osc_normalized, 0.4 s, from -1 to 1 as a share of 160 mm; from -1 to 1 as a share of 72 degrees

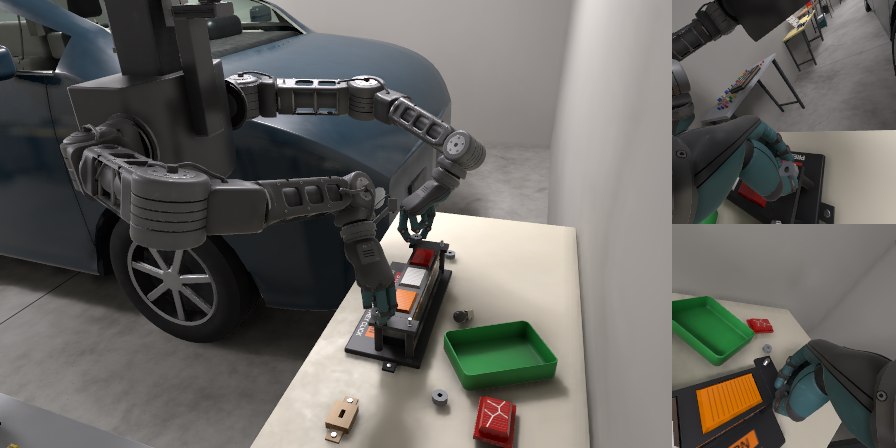R 543 -165 960, 2 1 -100, 60 -80 0, 15, tips 16 33 124, 25 59 124, 6 66 125, -10 43 56. L 540 129 964, 0 -1 -100, 77 64 0, 17, tips 18 -28 124, 25 -61 126, 6 -60 125, -11 -43 55. Base. Camera 769 -866 1517, -36 82 -45, 93 37 -6

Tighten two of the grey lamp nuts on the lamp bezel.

[0.000, 0.000, 0.000, 0.005, -0.001, -0.201, 1.00, 0.036, -0.011, 0.007, -0.005, -0.006, 0.001, 0.000, 0.000, 0.000, 0.000, 0.000, 0.000, -0.001, 0.001, 0.001, -0.002, 0.001, -0.205, 0.95, -0.009, 0.012, 0.008, -0.003, -0.007, 0.005, 0.002, -0.008, 0.004, 0.000, 0.000, 0.000, 0.000, 0.000, 0.000]
